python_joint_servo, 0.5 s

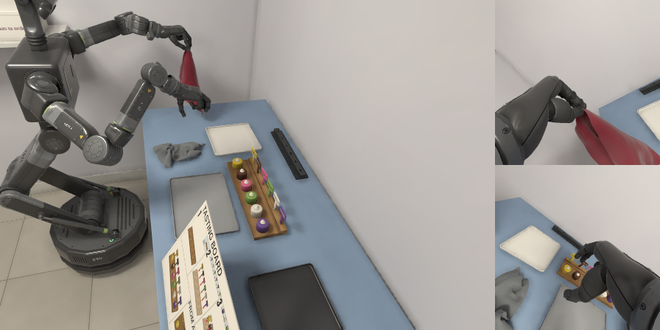R joints 65 49 -26 101 57 -90 24, 552 -312 1111, 16 8 -98, 98 9 16, 70, tips 15 4 124, 24 89 126, 6 89 125, -10 41 66, -22 39 59. L joints 103 27 -76 105 33 -91 75, 580 71 1203, 56 5 -83, -82 -8 -56, 0, tips 13 -41 125, 24 -47 125, 6 -51 126, -11 -43 56, -22 -42 51. Torso joints 289. Base. Camera 427 -1374 1770, 24 72 -66, 96 -26 7
right.servo_j([1.133, 0.855, -0.453, 1.760, 0.991, -1.575, 0.412])
right.gripper.move(0.070)
right.move_thumb(0.015, 0.004, 0.124)
right.move_index(0.024, 0.089, 0.126)
right.move_middle(0.006, 0.089, 0.125)
right.move_ring(-0.010, 0.041, 0.066)
right.move_little(-0.022, 0.039, 0.059)
left.servo_j([1.790, 0.474, -1.335, 1.841, 0.576, -1.591, 1.310])
left.gripper.move(0.000)
left.move_thumb(0.013, -0.041, 0.125)
left.move_index(0.024, -0.047, 0.125)
left.move_middle(0.006, -0.051, 0.126)
left.move_ring(-0.011, -0.043, 0.056)
left.move_little(-0.022, -0.042, 0.051)
torso.move(0.289)
base.move(0.000, 0.000, 0.000)

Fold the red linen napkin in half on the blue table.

right.servo_j([0.875, 0.848, -0.375, 1.924, 1.021, -1.251, 0.315])
right.move_index(0.024, 0.089, 0.125)
right.move_little(-0.021, 0.039, 0.059)
left.servo_j([1.790, 0.474, -1.335, 1.840, 0.576, -1.591, 1.310])
left.move_thumb(0.020, -0.078, 0.105)
left.move_index(0.018, -0.033, 0.118)
left.move_middle(0.004, -0.032, 0.115)
left.move_ring(-0.011, -0.043, 0.055)
left.move_little(-0.021, -0.041, 0.052)
